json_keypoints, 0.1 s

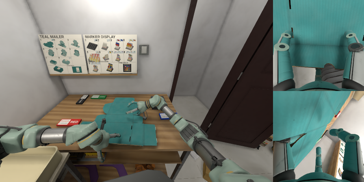R 658 -77 53, 26 84 -47, 14 45 88, 69, tips 0 -42 146, 37 21 145, -37 22 146. L 449 91 29, 38 -9 -92, 23 -96 19, 142, tips 0 82 147, 71 -41 147, -71 -41 147. Base. Head -12 30. Camera 115 -19 559, 84 -18 -51, -21 -98 0
{"right": {"points": [626.8, -178.7, 109.8, 651.4, -97.4, 14.0, 663.6, -57.3, 92.6], "thumb": [0.0, -42.5, 145.7], "index": [36.8, 21.2, 145.3], "middle": [-36.7, 21.6, 145.7]}, "left": {"points": [403.9, 102.0, 140.0, 467.4, 13.2, 44.8, 430.7, 168.1, 14.0], "thumb": [0.0, 82.3, 146.7], "index": [71.0, -41.0, 146.9], "middle": [-70.9, -41.0, 146.9]}, "base": [0.0, 0.0, 0.000], "head": [-0.211, 0.528]}

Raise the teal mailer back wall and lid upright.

{"right": {"points": [626.8, -178.6, 110.0, 651.3, -97.5, 13.9, 663.7, -57.1, 93.0], "thumb": [0.0, -42.0, 145.7], "index": [36.9, 21.5, 145.4], "middle": [-36.9, 21.9, 145.7]}, "left": {"points": [405.9, 101.7, 140.1, 468.5, 13.1, 44.2, 431.4, 168.0, 14.0], "thumb": [0.0, 82.5, 146.6], "index": [70.8, -41.1, 147.0], "middle": [-70.7, -41.1, 147.0]}, "base": [0.1, 0.0, 0.000]}
